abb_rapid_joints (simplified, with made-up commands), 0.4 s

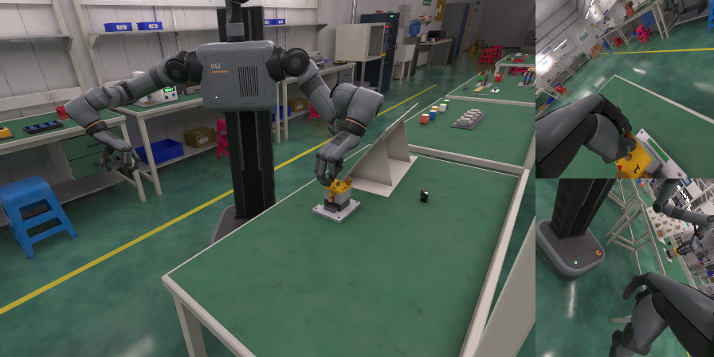R joints -18 68 16 125 98 -82 -82, 400 -367 761, 24 -11 -96, -16 98 -15, 36, tips 17 10 114, 27 82 115, 6 44 74, -13 40 67. L joints 8 36 10 117 65 -94 -32, 506 313 782, 0 0 -100, -62 79 0, 10, tips 21 -33 123, 25 -61 125, 6 -59 124, -14 -43 57. Torso joints 502. Base. Camera 1240 224 1163, -88 -10 -46, -9 100 -5
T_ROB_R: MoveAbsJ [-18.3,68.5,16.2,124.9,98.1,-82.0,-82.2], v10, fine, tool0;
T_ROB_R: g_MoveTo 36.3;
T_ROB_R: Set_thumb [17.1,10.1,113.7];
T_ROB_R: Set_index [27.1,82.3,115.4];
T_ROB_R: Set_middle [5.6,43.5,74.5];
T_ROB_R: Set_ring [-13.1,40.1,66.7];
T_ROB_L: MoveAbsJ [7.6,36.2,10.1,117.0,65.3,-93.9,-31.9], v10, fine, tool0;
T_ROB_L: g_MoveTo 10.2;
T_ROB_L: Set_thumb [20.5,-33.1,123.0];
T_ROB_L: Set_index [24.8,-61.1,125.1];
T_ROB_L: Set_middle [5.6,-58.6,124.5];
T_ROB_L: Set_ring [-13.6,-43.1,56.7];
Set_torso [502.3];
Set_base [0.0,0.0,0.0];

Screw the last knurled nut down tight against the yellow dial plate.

T_ROB_R: g_MoveTo 35.9;
T_ROB_R: Set_thumb [17.2,10.6,113.9];
T_ROB_R: Set_index [26.9,82.0,115.1];
T_ROB_R: Set_middle [5.6,43.5,74.6];
T_ROB_L: MoveAbsJ [7.6,36.2,10.1,117.0,65.4,-94.0,-31.9], v10, fine, tool0;
T_ROB_L: g_MoveTo 25.6;
T_ROB_L: Set_thumb [18.6,-24.8,123.0];
T_ROB_L: Set_index [25.9,-69.0,124.7];
T_ROB_L: Set_middle [5.6,-68.8,124.1];
T_ROB_L: Set_ring [-13.6,-42.1,60.2];
